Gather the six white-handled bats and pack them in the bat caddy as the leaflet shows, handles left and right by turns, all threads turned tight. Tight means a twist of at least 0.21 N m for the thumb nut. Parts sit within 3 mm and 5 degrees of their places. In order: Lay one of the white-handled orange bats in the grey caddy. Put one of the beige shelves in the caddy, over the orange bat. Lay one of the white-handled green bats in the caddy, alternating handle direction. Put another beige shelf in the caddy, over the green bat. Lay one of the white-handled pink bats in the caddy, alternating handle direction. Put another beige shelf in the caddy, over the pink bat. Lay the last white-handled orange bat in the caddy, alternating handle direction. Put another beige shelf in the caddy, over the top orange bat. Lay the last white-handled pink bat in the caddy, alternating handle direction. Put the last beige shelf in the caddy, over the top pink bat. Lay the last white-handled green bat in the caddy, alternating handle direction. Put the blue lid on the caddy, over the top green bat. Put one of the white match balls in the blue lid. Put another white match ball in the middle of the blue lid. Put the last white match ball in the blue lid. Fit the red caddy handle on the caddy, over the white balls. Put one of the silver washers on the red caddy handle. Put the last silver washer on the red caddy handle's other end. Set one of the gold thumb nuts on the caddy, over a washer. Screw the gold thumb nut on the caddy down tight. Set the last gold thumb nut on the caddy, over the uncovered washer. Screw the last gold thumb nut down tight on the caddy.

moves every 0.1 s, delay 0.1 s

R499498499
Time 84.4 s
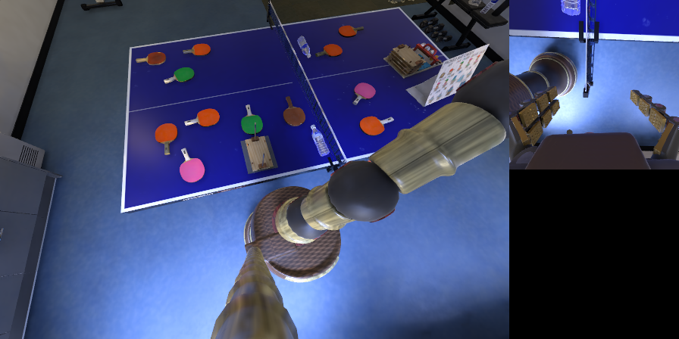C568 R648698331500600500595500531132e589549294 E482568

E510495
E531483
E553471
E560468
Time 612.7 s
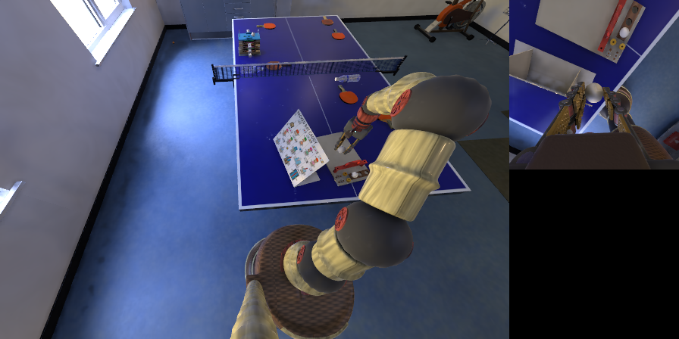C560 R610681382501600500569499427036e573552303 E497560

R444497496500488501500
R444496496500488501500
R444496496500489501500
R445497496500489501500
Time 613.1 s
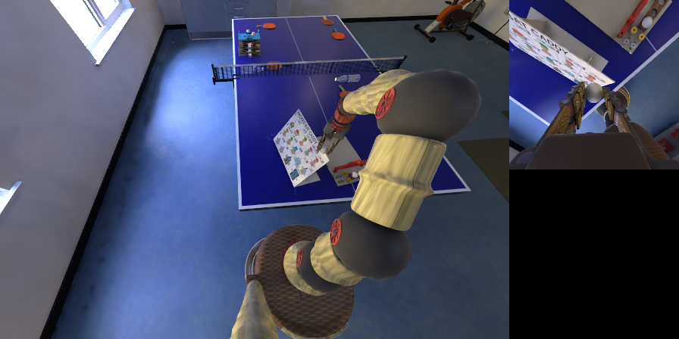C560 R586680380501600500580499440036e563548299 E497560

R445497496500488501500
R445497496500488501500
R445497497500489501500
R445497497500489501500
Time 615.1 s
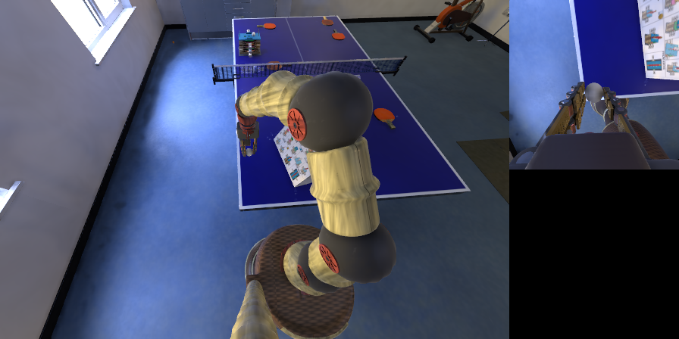C560 R493677375500600500600500504036e527546296 E497560

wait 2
R502499500
hold
R502498499
hold
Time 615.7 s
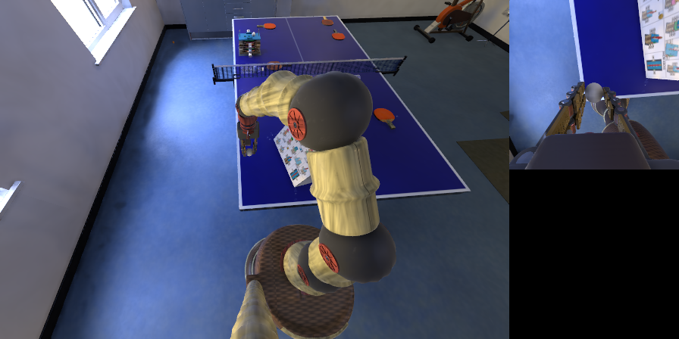C560 R493677375500600500600500504036e527547296 E497560

hold
hold
B500502498
B499505494
B497509490
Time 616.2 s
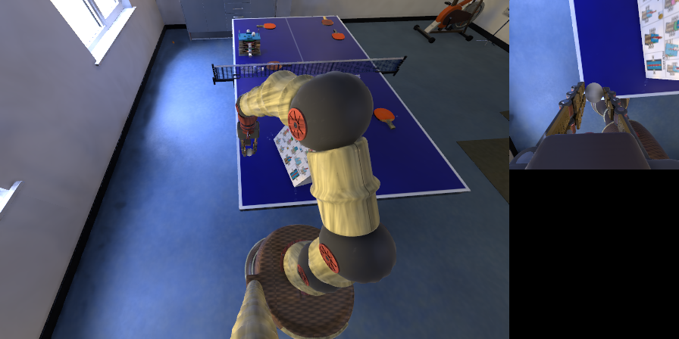C560 R493677375500600500600500504036e527546296 E497560

B496512486
R501498498 B496516481
B495520477
B494524473
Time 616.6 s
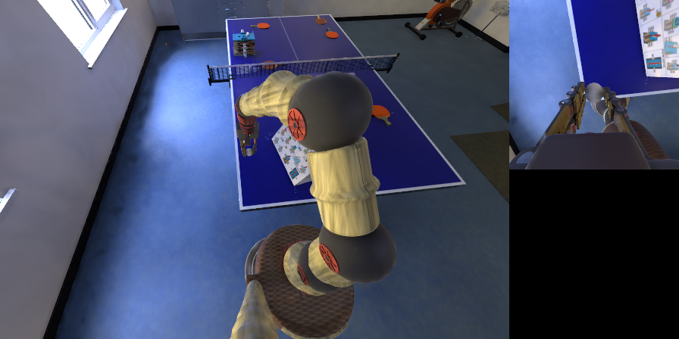C560 R493677375500600500600500504036e527546296 E497560

B494527469
B493530465
B492533461
B491536458
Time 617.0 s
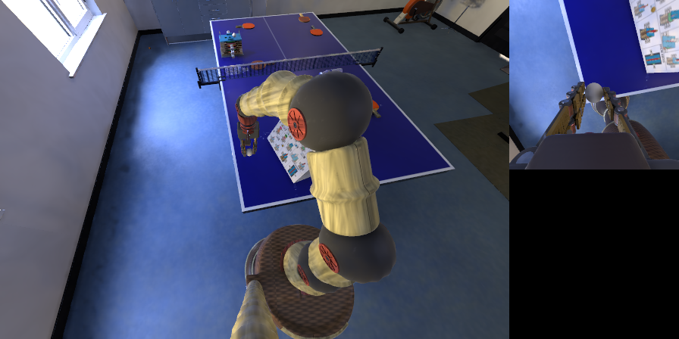C560 R493677375500600500600500504036e527547296 E497560

B491539455
B491542452
B490545449
B489547446
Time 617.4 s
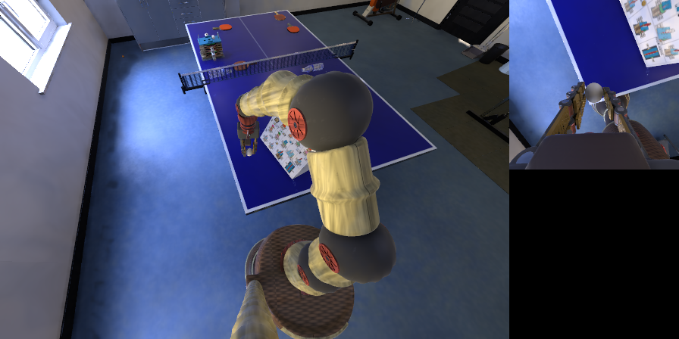C560 R493677376500600500600500504036e527547297 E497560

B489549443
B489551441
B489553440
B489554438
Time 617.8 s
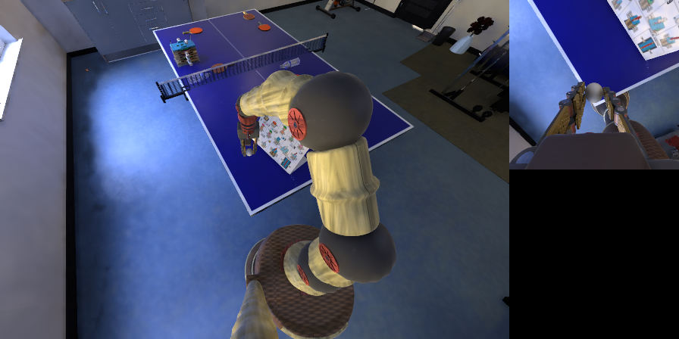C560 R493677376500600500600500504036e527547297 E497560

B488555436
B488557435
B488558435
B488557434
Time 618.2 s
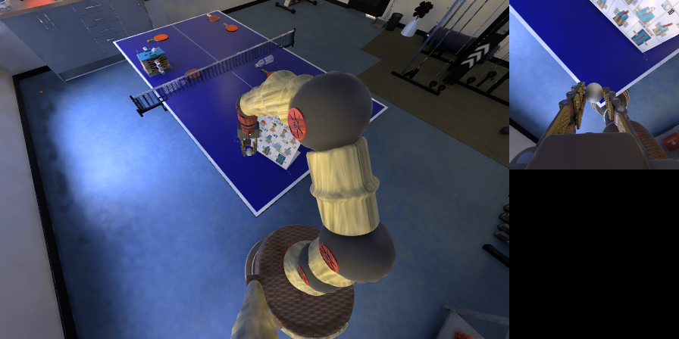C560 R493677376500600500600500504036e527547297 E497560

B488557434
B488558434
B488558434
B488557434
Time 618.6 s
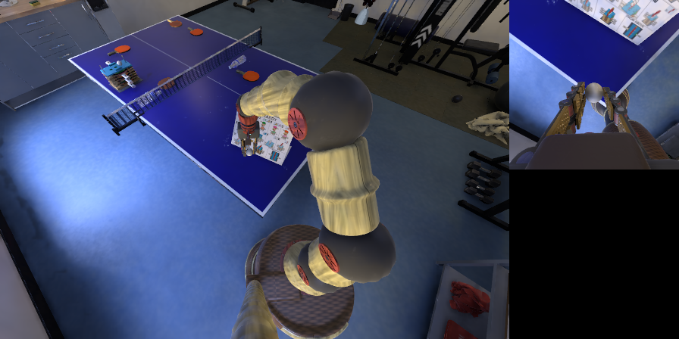C560 R493677376500600500600500504036e527547297 E497560

B488556435
B488555437
B488554439
B489553440
